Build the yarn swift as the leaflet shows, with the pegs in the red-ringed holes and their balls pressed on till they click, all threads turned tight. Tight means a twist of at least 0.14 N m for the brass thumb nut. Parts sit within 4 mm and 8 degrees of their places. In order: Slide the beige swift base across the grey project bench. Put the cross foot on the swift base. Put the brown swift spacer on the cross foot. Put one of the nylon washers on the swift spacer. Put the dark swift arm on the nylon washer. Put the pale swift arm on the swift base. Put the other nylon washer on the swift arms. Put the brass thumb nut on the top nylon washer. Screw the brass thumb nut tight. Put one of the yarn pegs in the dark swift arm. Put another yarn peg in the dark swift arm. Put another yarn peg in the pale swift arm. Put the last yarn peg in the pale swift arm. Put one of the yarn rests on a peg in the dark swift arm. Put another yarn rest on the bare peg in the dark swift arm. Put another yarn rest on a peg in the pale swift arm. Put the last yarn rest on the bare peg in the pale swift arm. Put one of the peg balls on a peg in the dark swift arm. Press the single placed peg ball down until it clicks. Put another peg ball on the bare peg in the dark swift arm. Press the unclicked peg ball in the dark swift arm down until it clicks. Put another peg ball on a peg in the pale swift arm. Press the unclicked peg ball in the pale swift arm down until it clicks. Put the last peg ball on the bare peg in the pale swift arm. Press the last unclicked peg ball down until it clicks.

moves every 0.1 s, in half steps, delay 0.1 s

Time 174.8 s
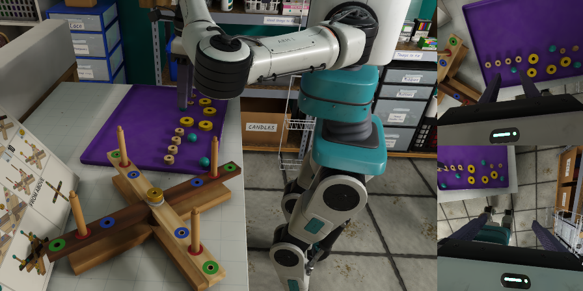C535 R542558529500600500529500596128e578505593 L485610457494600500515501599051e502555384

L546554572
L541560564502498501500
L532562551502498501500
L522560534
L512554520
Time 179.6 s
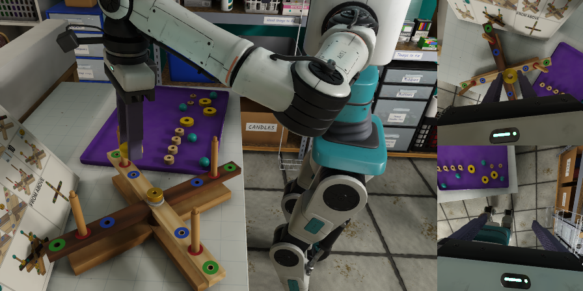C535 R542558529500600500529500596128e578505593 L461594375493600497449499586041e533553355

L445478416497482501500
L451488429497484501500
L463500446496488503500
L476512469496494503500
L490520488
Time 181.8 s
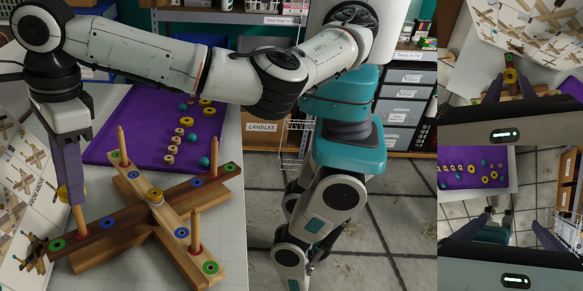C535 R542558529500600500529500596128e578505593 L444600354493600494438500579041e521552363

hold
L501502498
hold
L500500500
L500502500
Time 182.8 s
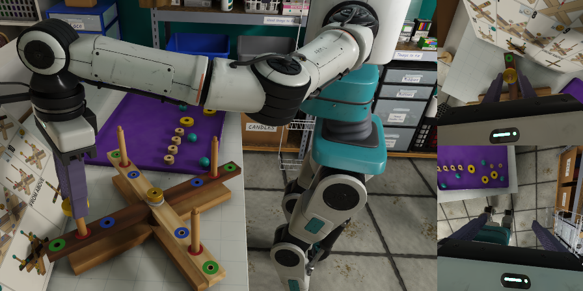C535 R542558529500600500529500596128e578505593 L444610354493600494438500579041e523555361

L500554500
L500544500
L500534500
L500526500
L500518500500500500511
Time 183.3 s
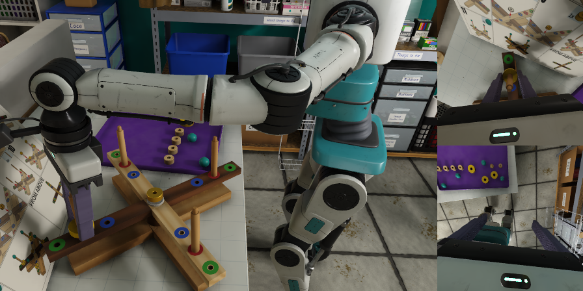C535 R542558529500600500529500596128e578505593 L444621354493600494438500579041e524557361

L500510500
hold
hold
hold
hold
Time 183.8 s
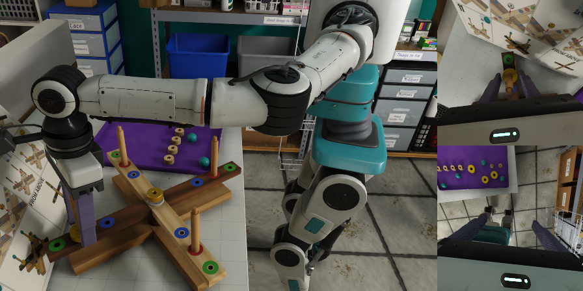C535 R542558529500600500529500596128e578505593 L444622354493600494438500578052e524557361

L500496500
L500482500
L503466504
L517458520
L533460540501502498500
L550470563
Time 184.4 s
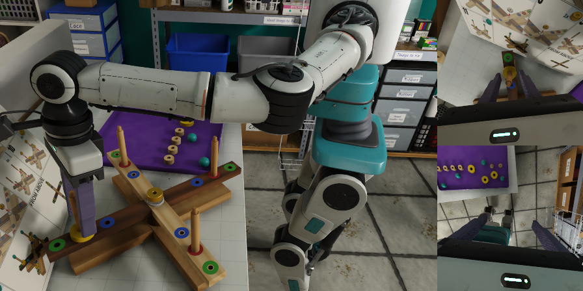C535 R542558529500600500529500596128e578505593 L447615357493600494438500579052e527556359

L560482579503502499500
L563492590504504497500
L561498594
L558502596502502496500
L554504599502502496500
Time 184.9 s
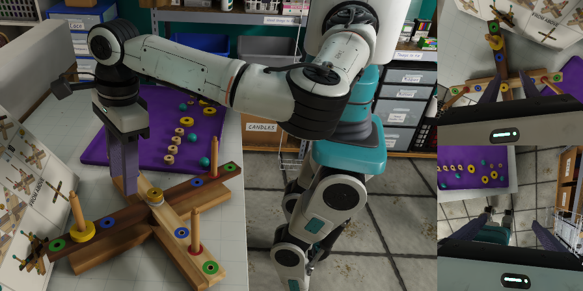C535 R542558529500600500529500596128e578505593 L463611380494600495440500580052e536554354

L551506601502502496500
L545508603505504496500
L540510605
Re500502500 L537512605502502496500e458500523
L532512607502504496500
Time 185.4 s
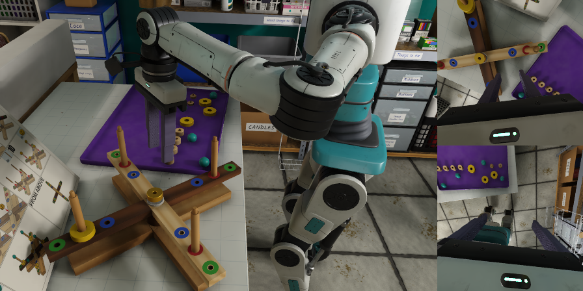C535 R542558529500600500529500596128e578505593 L475613407496600497442500582052e529555357

L527510607
L524514608504502497500
L518514607504504497500
L513516609
L510516609502502496500
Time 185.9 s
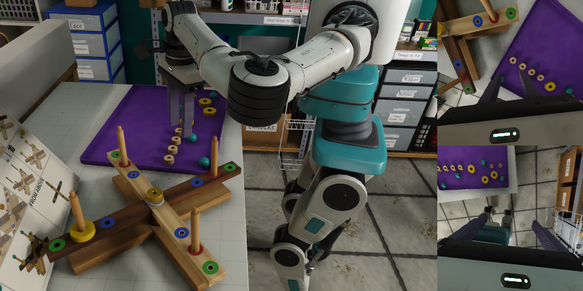C535 R542558529500600500529500596128e578505593 L482617437497600498445500584052e512558372

L504518608e437506580
L499522608503504499500e444506584
L496524606503504499500
L493530603
L492536588503502499500
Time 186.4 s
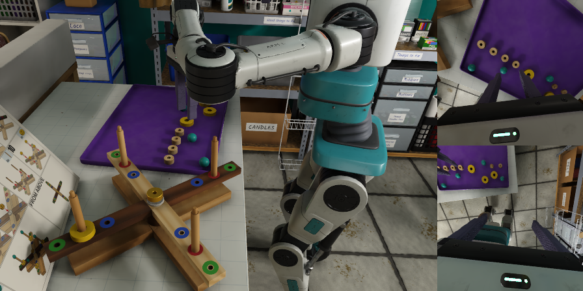C535 R542558529500600500529500596128e578506593 L482623466500600499447501585052e497562396

L493542569
L494542537
L498536512
L499522502
hold
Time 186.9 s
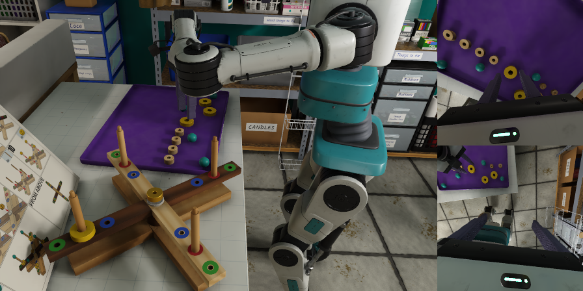C535 R542558529500600500529500596128e578506593 L481633479500600499447501585052e494566405

hold
hold
L500514500
L502526501
L502530501
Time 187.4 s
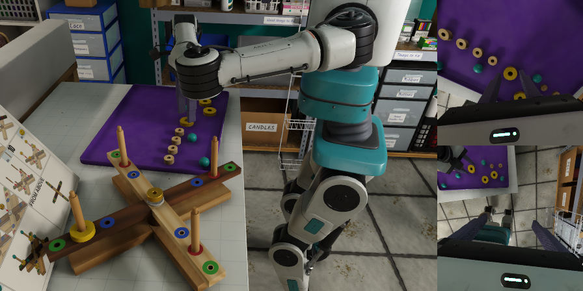C535 R542558529500600500529500596128e578506593 L481636479500600500447500585052e495568405

L499526502
L500516500
hold
L500500500
L500500500500502500460
